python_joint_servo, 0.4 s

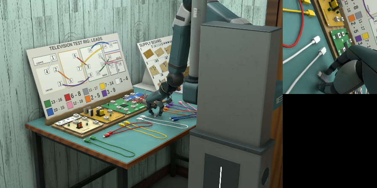R joints -80 55 116 -32 -32, 155 510 18, 34 8 -94, -26 97 -1, 11, tips 15 28 125, 16 65 126, 6 43 75. Torso joints 695. Base. Camera -1289 -545 698, 74 59 -31, 62 -78 0
arm.servo_j([-1.396, 0.955, 2.026, -0.559, -0.554])
arm.gripper.move(0.011)
arm.move_thumb(0.015, 0.028, 0.125)
arm.move_index(0.016, 0.065, 0.126)
arm.move_middle(0.006, 0.043, 0.075)
torso.move(0.695)
base.move(0.000, 0.000, 0.000)

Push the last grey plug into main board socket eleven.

arm.servo_j([-1.397, 0.968, 2.023, -0.573, -0.545])
arm.gripper.move(0.004)
arm.move_thumb(0.015, 0.034, 0.124)
arm.move_index(0.016, 0.060, 0.125)
